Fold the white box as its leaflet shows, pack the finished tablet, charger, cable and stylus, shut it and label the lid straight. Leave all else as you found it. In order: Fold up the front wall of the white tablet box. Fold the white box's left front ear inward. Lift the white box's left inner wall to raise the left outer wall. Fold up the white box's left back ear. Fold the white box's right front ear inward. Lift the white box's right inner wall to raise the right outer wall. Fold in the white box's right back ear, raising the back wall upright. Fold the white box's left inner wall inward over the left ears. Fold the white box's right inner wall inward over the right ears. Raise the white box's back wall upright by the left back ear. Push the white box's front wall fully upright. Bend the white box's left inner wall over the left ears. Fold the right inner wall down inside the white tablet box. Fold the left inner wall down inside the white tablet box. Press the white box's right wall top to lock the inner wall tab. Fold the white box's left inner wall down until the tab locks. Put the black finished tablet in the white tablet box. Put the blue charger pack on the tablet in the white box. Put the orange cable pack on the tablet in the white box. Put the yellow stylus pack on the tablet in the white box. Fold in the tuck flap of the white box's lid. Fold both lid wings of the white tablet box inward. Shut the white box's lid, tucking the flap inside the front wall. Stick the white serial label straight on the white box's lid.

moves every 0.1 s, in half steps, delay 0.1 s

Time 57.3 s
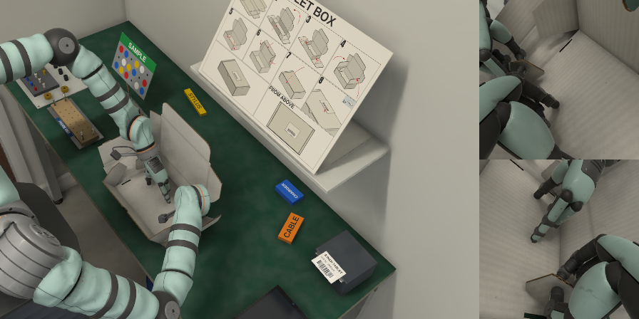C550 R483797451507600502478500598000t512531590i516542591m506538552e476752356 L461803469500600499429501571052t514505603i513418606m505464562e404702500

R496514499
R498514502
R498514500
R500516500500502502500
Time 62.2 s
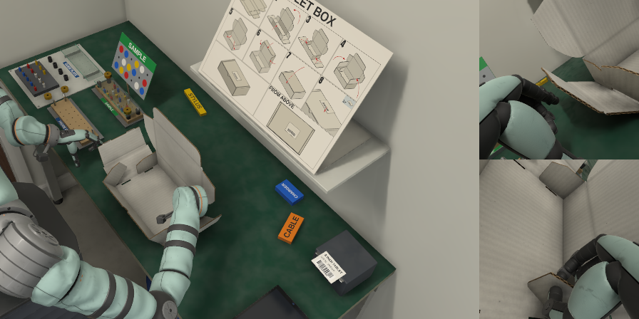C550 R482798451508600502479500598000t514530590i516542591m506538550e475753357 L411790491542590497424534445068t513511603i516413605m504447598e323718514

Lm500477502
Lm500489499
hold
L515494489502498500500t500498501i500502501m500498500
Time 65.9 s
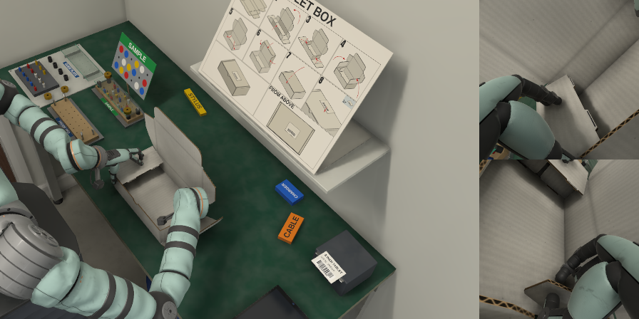C550 R483800451507600502479500598011t513521590i515552591m506537552e475753357 L439790477515598515429521433081t511508604i518416606m505407602e357747501

R500476502t500493499i499507500
R500434500502498500500t497491500i498512500m500500501 Lt502499501
R506410493509498504500t498487506i498516503
R513408478519498508500t499491506 Li500499500
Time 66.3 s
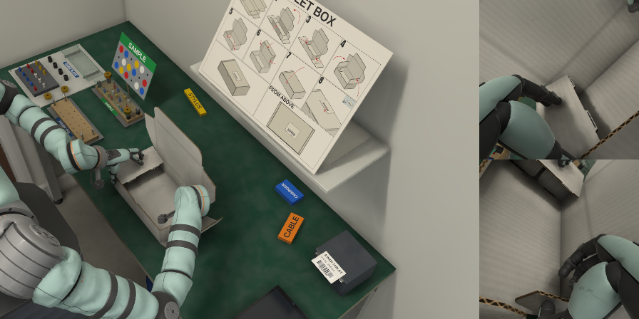C550 R483794451507600503478499598023t514513591i514560591m505537564e476751356 L439790477515598515429521433081t511509604i518416606m505407603e357747501

R523420456526496512500t500496503 Lt501496501i500501500m499508503
R534440434528496514500t500501498e500488412 Lt501494502i500502500m499509503
R543462419528496512500t500502497e486492407 Lt501496501i500501500
R550478414526496512500e477494412 Lt501497501m499508503
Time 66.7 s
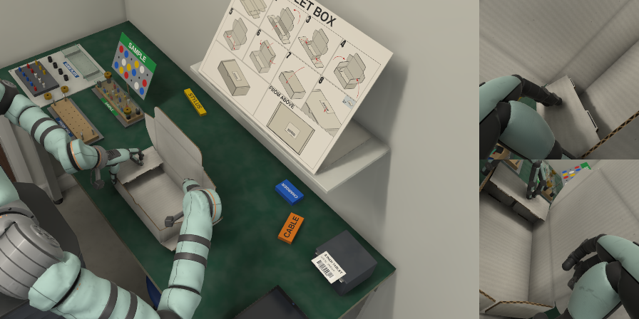C550 R487777442499598520477480595037t513505595i513572594m505537563e480747342 L439790477515598515429521433081t512508604i518418606m505407603e357747501

R554494415526496512500 Lt501498501
R558508416528496512500 Li500498499
R553514429524498511500
R541512449517498508500 Lt501496501i500499499
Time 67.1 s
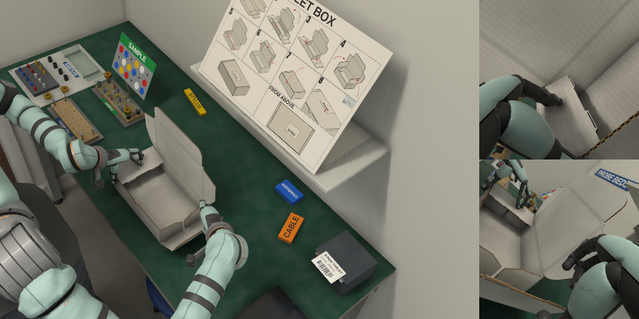C550 R497775426491592537476462589035t513506593i513572594m505537563e474747325 L439790477515598515429521433081t512509604i518418606m504407603e357747501

R524508470509500504500 Lt501496501
R510504490504500501500 Lt501497501
Lt501498501i500498499
hold
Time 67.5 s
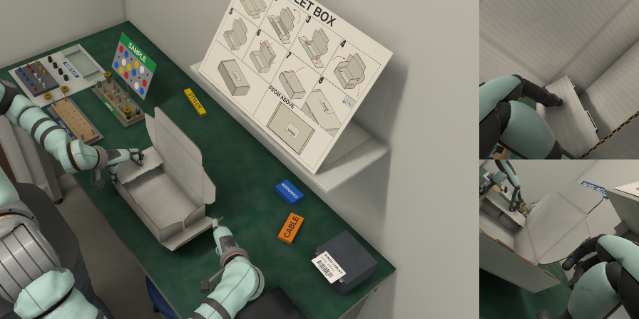C550 R505777416486587548478450584035t513506593i513572594m505537563e471748323 L439790477515598515429521433081t512508604i518418606m504407603e357747501

hold
Lt501496501i500499499
Lt501494502i500501500m499509503
R499498504
Lt501496501i500499499m499509502
Lt501497501i500498499
R499498504 Lt501498501m499508502
Li500497499
Lt501498501
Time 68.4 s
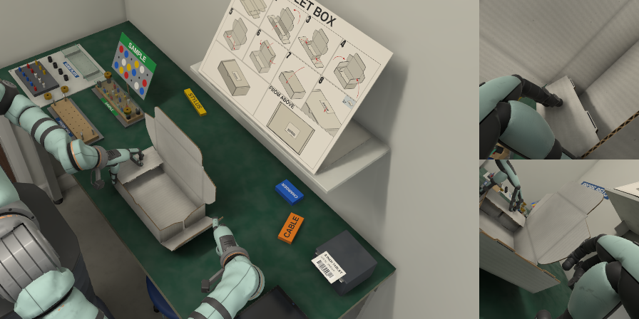C550 R505777416486587548478450584035t513506593i513572594m505537563e471748323 L439790477515598515429521433081t511509604i518419607m504407603e357747501

Rt500499503i500502503m500500503
Rt501495508i501508508m499502517
Rt501489510i503513509m499519535
Rt502486507i504513506m499546537
Ri504506503m499545524
